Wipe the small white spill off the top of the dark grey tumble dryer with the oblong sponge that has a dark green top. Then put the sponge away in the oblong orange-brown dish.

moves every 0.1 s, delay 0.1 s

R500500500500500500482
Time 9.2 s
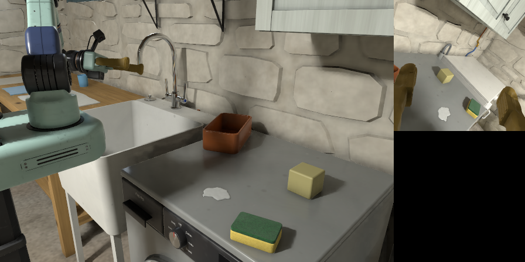C521 R462530464598507482485471406100e414484447

R509505495502501502500
R522512487504503506500
R536519479506505509500
R545525472508507511500
R549527467509507512500
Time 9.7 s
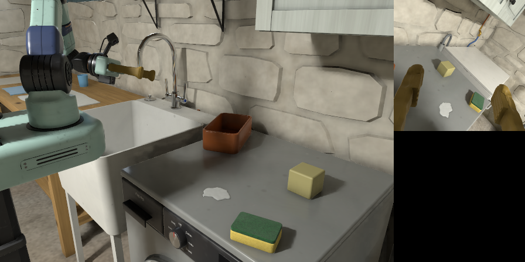C521 R473536458596517478482476405082e419482446

R548527464509507513500
R546527462509507513500
R544526460509507512500
R543526458509507512500
R541525457509507512500
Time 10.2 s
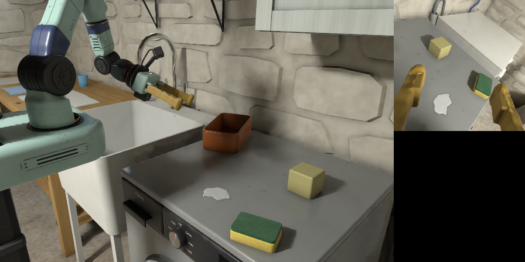C521 R499550438586541470474486405082e437479440

R539525455508506512500
R537525453508506511500
R535525451508507511500
R533524450509507511500
R530525450508507511500
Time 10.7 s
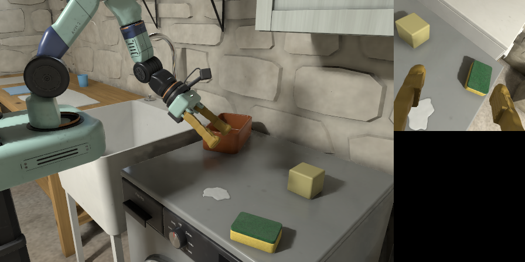C521 R519564413571563469464494407082e454481426

R526527450508507511500
R520530456507506510500
R514533464506505509500
R509532474505504507500
R505528482504504505500
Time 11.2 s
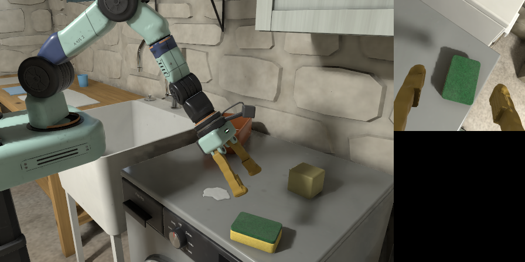C521 R530580390554579472454499411082e468491411

R502518489503503503500
R500507496
R500501499
hold
hold
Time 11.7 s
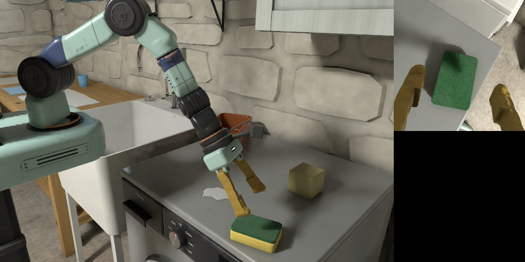C521 R531587386550582473452501412082e472497407

R502508499
R505521497
R508528496
R509529496
R507525496
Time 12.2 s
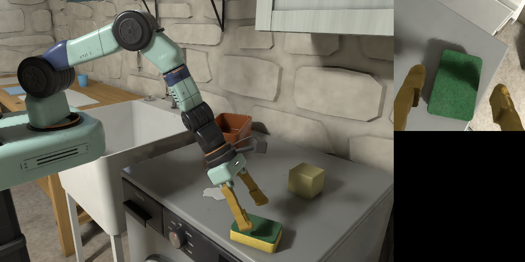C521 R533596385550582473452500412082e475504406

R505519497
R504511498
hold
hold
R500500500500500500460
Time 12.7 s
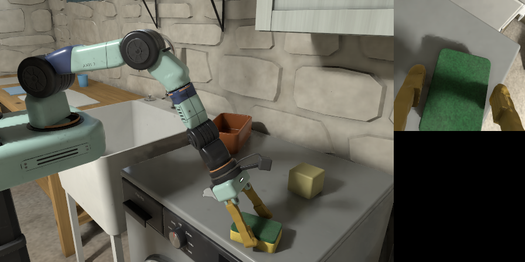C521 R535603384550582473452500412082e478512405

R500500500500500500460
R500500500500500500460
hold
hold
R500500500500500500472
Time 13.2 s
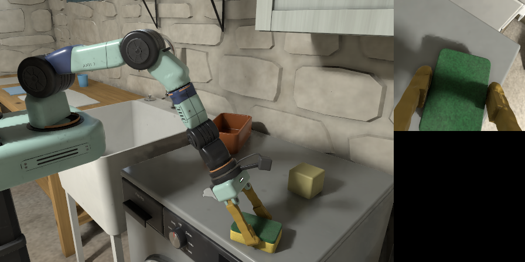C521 R535603384550582473452500412057e478512405

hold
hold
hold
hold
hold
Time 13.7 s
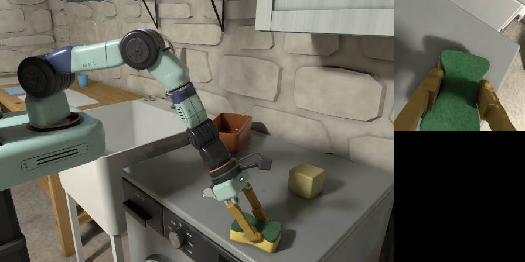C521 R535603384550582473452500412041e478512405

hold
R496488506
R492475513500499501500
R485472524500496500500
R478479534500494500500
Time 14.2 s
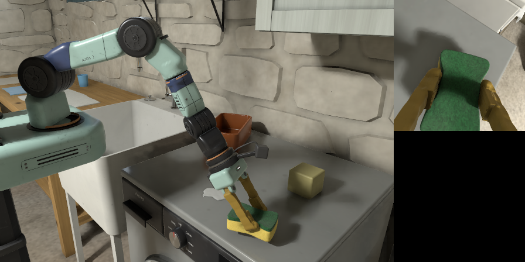C521 R533596388550582473453500412046e476507407

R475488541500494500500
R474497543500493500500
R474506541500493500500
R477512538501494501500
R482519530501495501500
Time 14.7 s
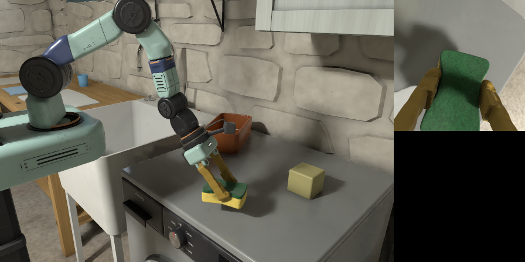C521 R520593409553582479463500407047e472497418

R487524521501496500500
R493522512
R496518507
R498510503
hold
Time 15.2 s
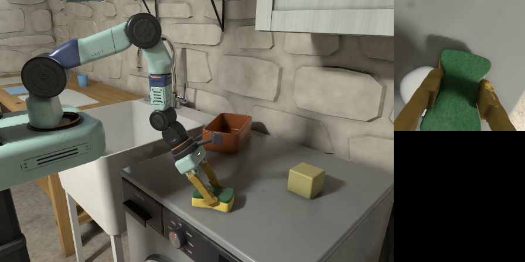C521 R515603417555582481467500406042e475504426

hold
hold
R494503514
R491503529
R500503540499500501500
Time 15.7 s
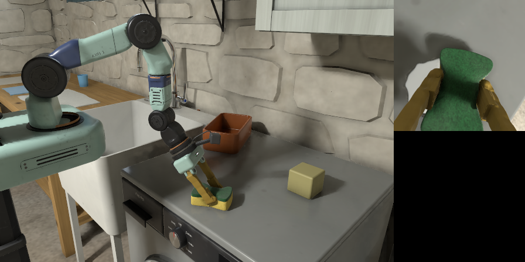C521 R513604421555582482467501406041e474505428

R513503544
R523502534
R527502516
R523502490
R513502469
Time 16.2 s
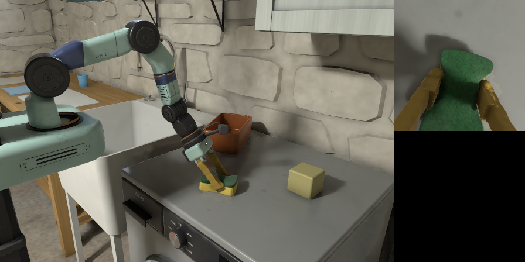C521 R521604435554582480467499406041e472509438

R497501458
R483501459
R475502476
R474502497500500500500
R483502520
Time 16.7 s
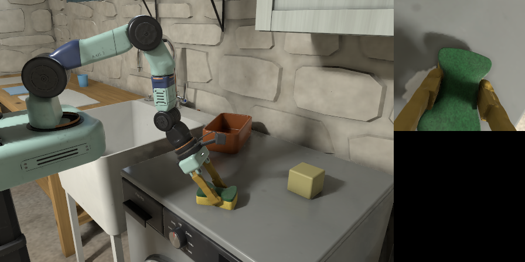C521 R516604419554582482467501405041e475506427

R495502537
R511502541
R523502536
R527502517
R524501495
